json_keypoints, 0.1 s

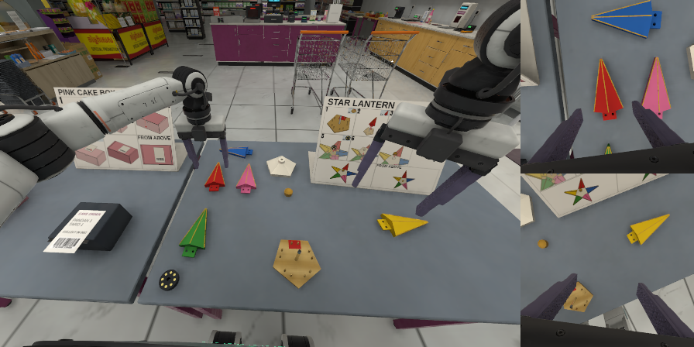R 381 -248 214, -1 0 -100, -56 -83 0, 109. L 582 190 93, -1 0 -100, 9 -100 -1, 90. Base. Camera 151 4 496, 70 3 -72, 4 -100 0
{"right": {"points": [381.5, -248.2, 333.6, 417.1, -194.3, 213.6, 344.5, -300.9, 213.5]}, "left": {"points": [583.2, 189.8, 212.9, 587.3, 135.4, 92.6, 577.1, 245.2, 93.2]}, "base": [0.0, 0.0, 0.000]}

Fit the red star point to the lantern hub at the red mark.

{"right": {"points": [394.4, -294.5, 296.6, 441.1, -254.4, 176.6, 348.5, -335.5, 176.5]}, "left": {"points": [588.1, 192.3, 204.9, 593.2, 137.7, 84.7, 582.9, 247.5, 85.0]}}
